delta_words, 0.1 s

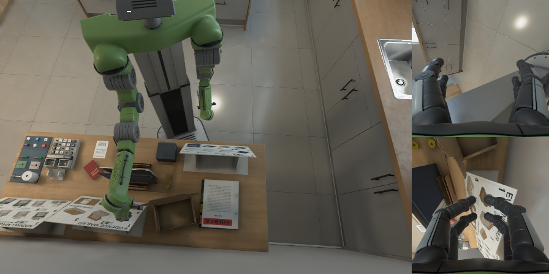R -378 1108 60, -15 98 -9, -7 -10 -99, 14, tips 19 -15 147, 18 15 146, -18 14 146, -18 -14 147. L -31 1500 901, -15 57 81, 17 82 -55, 126, tips 19 74 147, 18 -74 146, -18 -74 147, -18 74 147. Base. Camera 2199, 0 93 36, 100 0 0

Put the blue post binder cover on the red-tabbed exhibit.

R right 4 down 11 away 11 tipaway 4 tipleft 9 open 1t500500500i500500500m500500500r500500500 L right 0t500500500i500500500m500500500r500500500 B500500500
